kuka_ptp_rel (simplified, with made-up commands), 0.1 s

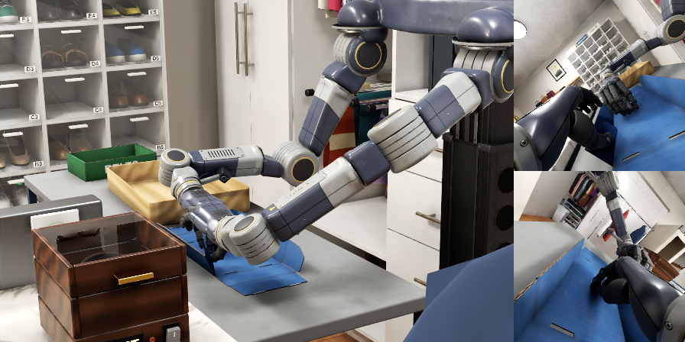R joints 12 36 -11 56 72 -94 -91, 521 -65 873, 1 48 -88, -1 88 48, 0, tips 14 53 120, 25 48 123, 3 52 125, -12 51 122, -28 53 110. L joints 17 73 -122 33 18 72 61, 579 5 918, 0 -69 -72, 0 72 -69, 57, tips 16 -10 124, 21 -82 125, 4 -82 125, -13 -82 121, -27 -85 109. Torso joints 605. Base. Camera 1221 1448 1466, -45 -86 -25, -88 47 -2

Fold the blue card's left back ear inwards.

R: PTP_REL {A1 -0.01, A2 -0.03, A3 -0.01, A4 0.07, A5 -0.01, A6 0.00, A7 0.04}
L: PTP_REL {A1 0.21, A2 0.04, A3 0.00, A4 0.11, A5 -0.07, A6 0.09, A7 -0.01}
L: GRIP(54.0)
L: SET_thumb({thumb_x -0.6, thumb_y -2.4, thumb_z 0.6})
L: SET_index({index_x 0.0, index_y 1.2, index_z 0.0})
L: SET_middle({middle_x 0.0, middle_y 1.6, middle_z 0.0})
L: SET_ring({ring_x 0.0, ring_y 1.2, ring_z 0.0})
L: SET_little({little_x 0.0, little_y 1.0, little_z 0.0})
